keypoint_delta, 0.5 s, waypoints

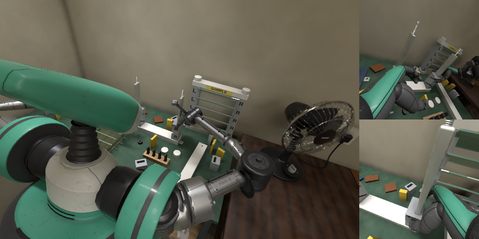R 55 604 724, -41 89 18, 41 1 91, 56, tips 15 10 125, 23 81 126, 7 81 126, -10 43 56, -22 42 51. L -192 533 691, 84 41 -35, -39 1 -92, 51, tips 15 -14 124, 24 -81 125, 6 -80 125, -10 -40 66, -21 -39 59. Base. Camera 721, 6 62 78, 99 -10 0

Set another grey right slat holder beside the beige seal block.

R509480496497501490504501508t500497500i500507500m499507500r500497510l500497508 L499478521489517497493518506t500502500i500499500m500499500r500500501l500500500 B500500500
